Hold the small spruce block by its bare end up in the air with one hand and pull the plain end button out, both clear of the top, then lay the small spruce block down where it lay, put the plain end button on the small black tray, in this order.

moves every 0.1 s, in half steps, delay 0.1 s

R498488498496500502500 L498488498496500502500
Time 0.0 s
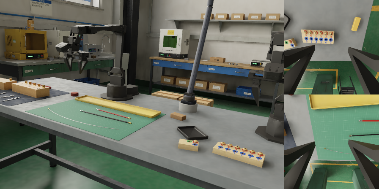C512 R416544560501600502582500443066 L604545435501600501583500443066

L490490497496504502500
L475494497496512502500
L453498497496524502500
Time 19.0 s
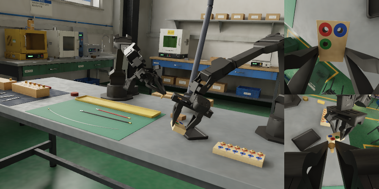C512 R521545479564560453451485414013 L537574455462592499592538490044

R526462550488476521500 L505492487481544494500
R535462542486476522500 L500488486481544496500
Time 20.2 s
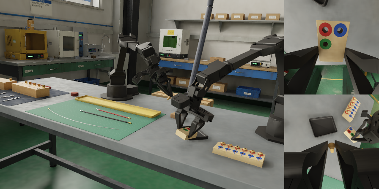C512 R532554492551581470494469405013 L541579454477597501558514420044

R541506506488480523500 L492490501487550495500
R541506506488480523500 L492490499487548495500
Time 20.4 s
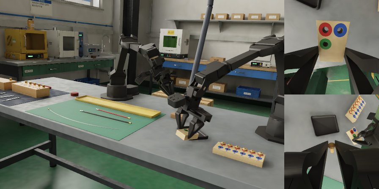C512 R535556493547584472501468405013 L542579455480598501547511412044

R543506503488480523500 L492490499487548495500
R543506503486480524500 L490490499490548497500
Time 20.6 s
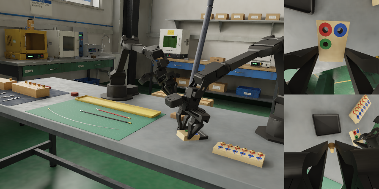C512 R537559494542587473508467406013 L542580454483599501535507406044

R542506501486480524500 L490494499490548497500
R542508501485480524500 L490496497489548495500
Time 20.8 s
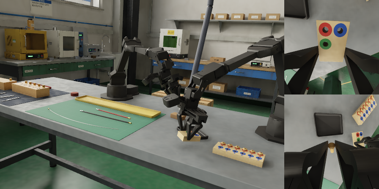C512 R540562494538589474515466407013 L543581454486599501522504403044

R544510501485482524500 L490500497489548495500
R544512501485482524500 L488502497491550495500
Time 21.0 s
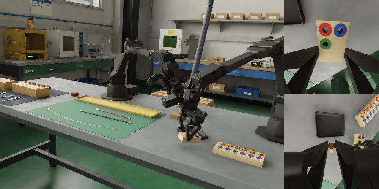C512 R543564495532591473523465409013 L543582454488599501509502400044

R546514499484484522500 L488510497491548495500
R546518499484484522500 L488520497491546495500
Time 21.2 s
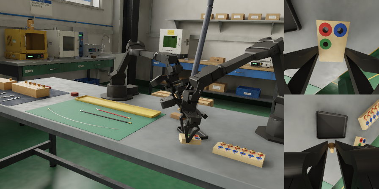C512 R546568495527592472529465411013 L543584454491600500495500400044

R542520497486486518500 L492528499494536497500
R536520496486490516500 L494530501496526498500
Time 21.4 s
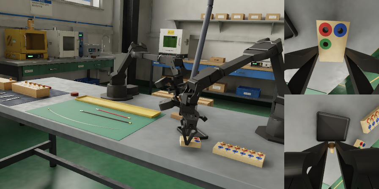C512 R549571496522593471535465413013 L544587454494600500483499402044

R526514497489492509500 L494520501498516500500
R516506496 L496512502
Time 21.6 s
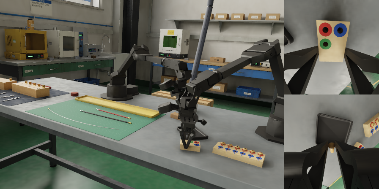C512 R551575496518594470540465415013 L543590453495600499476498403044

R510494495
R506490495496500498500
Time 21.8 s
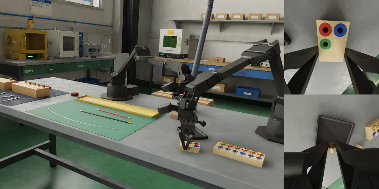C512 R552577496517593469541464416013 L543590453495600499475498403044

hold
hold
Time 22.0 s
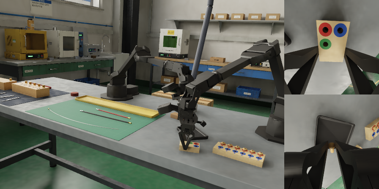C512 R552578496517593469541464416013 L543590453495600499475498403044

R506480495496500498500 L492478497499500506500
hold
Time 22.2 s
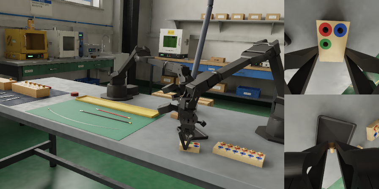C512 R552578496517594469541465416013 L543590453494600499475498403044

hold
hold
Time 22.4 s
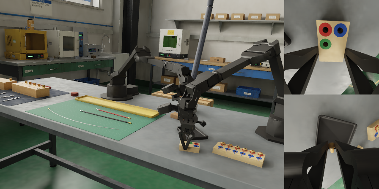C512 R552579496516594469542465416013 L543590453494600499475498403044

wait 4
L492478497499500506522
hold
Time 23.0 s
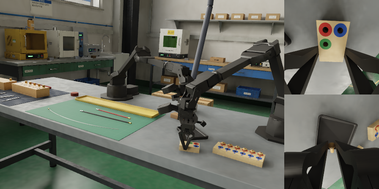C512 R552579496516594469542465416013 L543590453494600499475498403044

hold
hold
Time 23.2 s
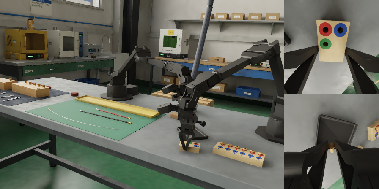C512 R552579496516594469542465416013 L543590453494600499475498403059

hold
R507478493 L490472497498502502500
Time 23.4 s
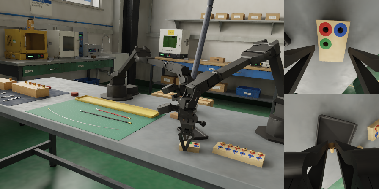C512 R552579496516594469542465416013 L543590453494600499475498403066

R505482489 L484460498496504504500
R502496486494502497500 L481440496495504509500
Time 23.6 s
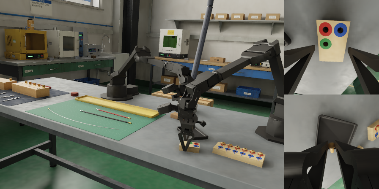C512 R552579496516594469542465416013 L543589453495600499475498403066

R500512482 L482420498
R498524480 L492398503497502508500
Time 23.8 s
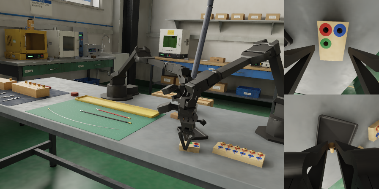C512 R552580496516594469541465416013 L543588453496600499474498403066

R496536484 L503378508497502508500
R494534485 L513382509
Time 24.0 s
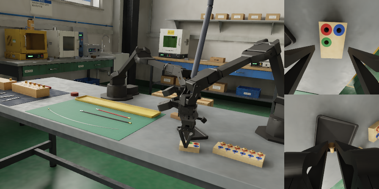C512 R552583495517593468541464416013 L544583454496600499474499403066

R495524487 L515400510
R495512487 L513424509
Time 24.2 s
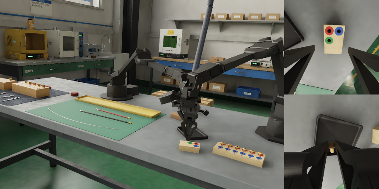C512 R552587494517593468541464416013 L545576454496600499474498403066

R496500486496502496500
hold
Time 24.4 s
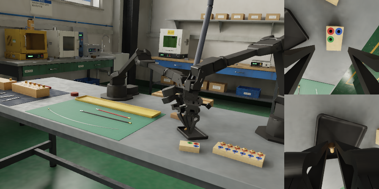C512 R552589494517593468541464416013 L547573455495600499474498403066

hold
hold
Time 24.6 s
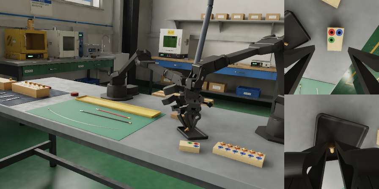C512 R552590494517593468541463416013 L547572455495600499474498403066

hold
R497484490
R499484488
R499484488
R499486488
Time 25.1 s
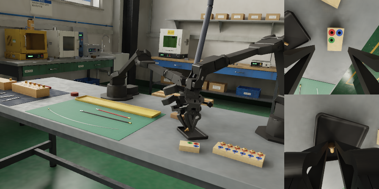C512 R552590494517593468541463416013 L547572455495600499474498403066

hold
hold
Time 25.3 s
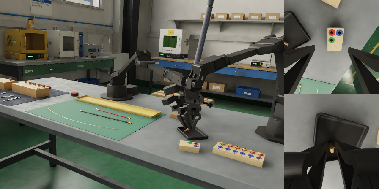C512 R552590494517593468541464416013 L547572455495600499474498403066

R499486488496502496511
hold
hold
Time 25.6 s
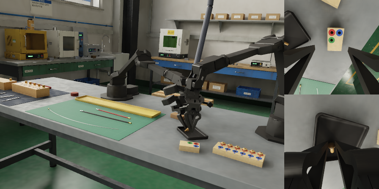C512 R552590493518593467541463417017 L547572455495600499474498403066

hold
R494480497
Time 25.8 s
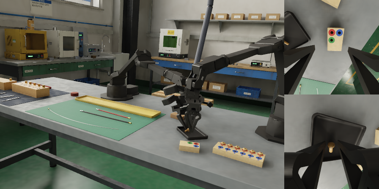C512 R553590493518592466540462417024 L547572455495600499474498403066

R494460497
R492436501498500498500
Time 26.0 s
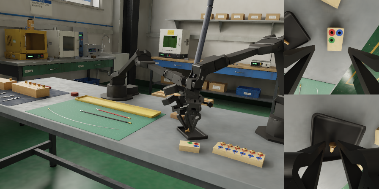C512 R553590493518592467540462417024 L547572455495600499474498403066

R489408505
R487380509494500497540
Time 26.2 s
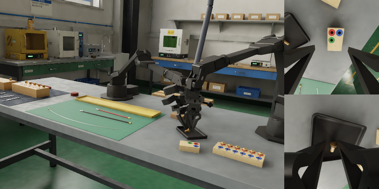C512 R552589494517593469541464416024 L547572455495600499474498403066

R482358516491500495540
R478362522489500495537
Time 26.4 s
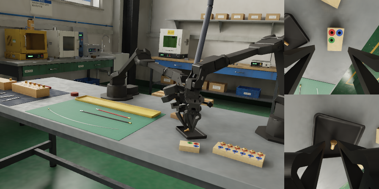C512 R551584495517594469541465416034 L547572455495600499474498403066

R479384524
R482410520
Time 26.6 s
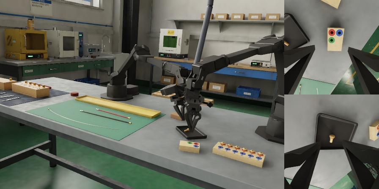C512 R549576498517593469541464416052 L547572455495600499474498403066

R489432509491500495500
hold
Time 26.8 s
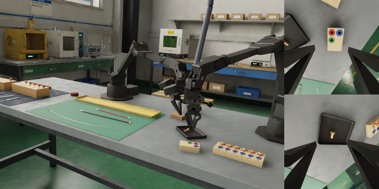C512 R548573500517593468541464416066 L547572455495600499474498403066

hold
hold
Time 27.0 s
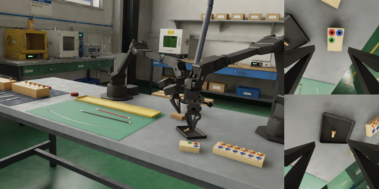C512 R547573500517593468541464416066 L547572455495600499474498403066

hold
hold
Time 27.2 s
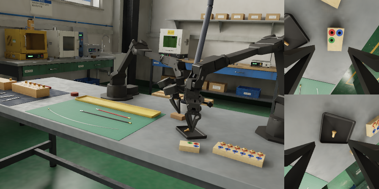C512 R547573500517593468541464416066 L547572455495600499474498403066

hold
hold
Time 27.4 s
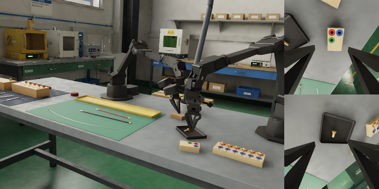C512 R547573500517593468541464416066 L547572455495600499474498403066

hold
hold
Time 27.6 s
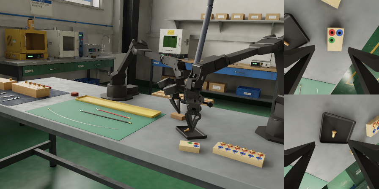C512 R547573500517593468541464416066 L547572455495600499474498403066

hold
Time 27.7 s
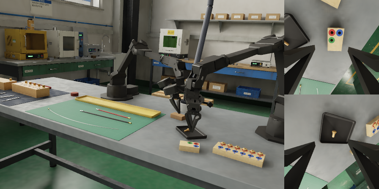C512 R547573500517593468541464416066 L547572455495600499474498403066

hold
hold
hold
hold
hold
hold
hold
hold
hold
hold
hold
hold
hold
hold
hold
hold
hold
hold
hold
hold
hold
hold
hold
hold
hold
R501450494
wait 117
done
